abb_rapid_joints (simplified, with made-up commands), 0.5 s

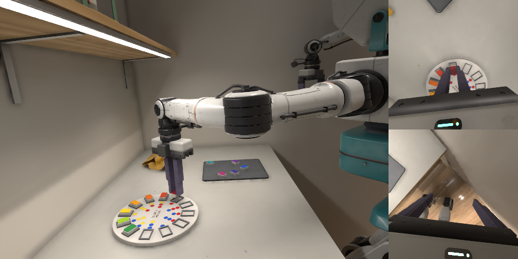R joints 152 27 -140 106 -40 71 -134, 407 -170 997, 0 0 -100, 0 -100 0, 128. L joints 79 89 -80 88 -90 89 -69, 374 578 827, 0 0 -100, -93 -37 0, 19. Torso joints 270. Camera -257 863 1165, 84 -49 -21, -52 -85 -8
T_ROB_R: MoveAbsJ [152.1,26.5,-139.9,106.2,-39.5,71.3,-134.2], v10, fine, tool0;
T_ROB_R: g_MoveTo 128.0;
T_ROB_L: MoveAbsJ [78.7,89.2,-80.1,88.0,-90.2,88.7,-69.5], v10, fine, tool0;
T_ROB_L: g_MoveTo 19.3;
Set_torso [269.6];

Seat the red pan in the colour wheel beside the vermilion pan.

T_ROB_L: MoveAbsJ [77.2,89.0,-81.0,88.0,-90.1,86.2,-69.3], v30, fine, tool0;
T_ROB_L: g_MoveTo 13.4;
